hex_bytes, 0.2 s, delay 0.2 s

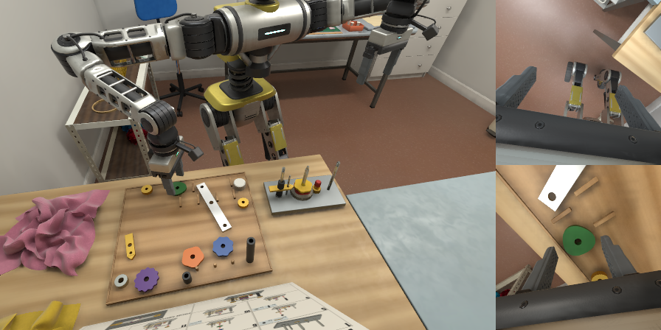R -188 527 460, 0 100 0, -14 0 -99, 61. L 371 316 692, 0 100 0, -84 0 -55, 110. Base. Camera 571, 2 71 71, 100 -2 0

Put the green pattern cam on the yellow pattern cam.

80980684E800800800723800800800800800800000800800800
